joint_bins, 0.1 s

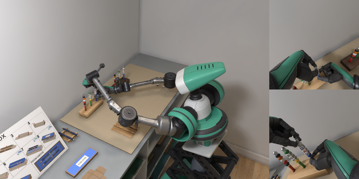R joints 108 -7 -94 50 45 -21 127, 722 264 78, 17 92 -36, 98 -18 1, 0, tips 17 36 124, 17 55 126, 7 45 63, -10 43 56, -22 42 51. L joints 123 43 -81 54 99 -72 22, 723 272 172, 0 -41 -91, -100 -2 1, 1, tips 15 -34 124, 16 -56 126, 7 -45 62, -10 -43 56, -22 -42 51. Torso joints 124. Base. Camera -314 1120 1092, 51 -63 -58, -78 -63 1

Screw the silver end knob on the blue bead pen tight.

128 128 128 129 128 128 128 0 128 128 128 128 128 128 128 128 128 128 128 128 128 128 128 135 134 117 150 105 131 176 2 128 130 128 128 126 128 128 128 128 128 128 128 128 128 128 128 128 128 128
